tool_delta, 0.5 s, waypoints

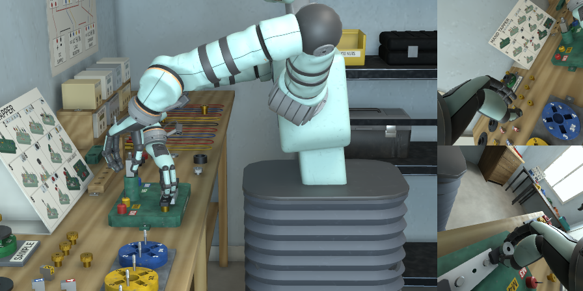R -134 552 1664, -1 100 2, 34 2 -94, 21, tips 12 24 104, 20 57 105, 5 57 105. L -186 400 1362, 0 100 0, 92 0 -39, 19, tips 13 -23 105, 20 -55 105, 5 -55 105. Base. Camera 617, 0 26 97, 100 1 0

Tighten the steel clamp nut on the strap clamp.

R500501500499502613486t502511497i499495499m500494498 L499500501500500501501t500500500m500499500 B500500500
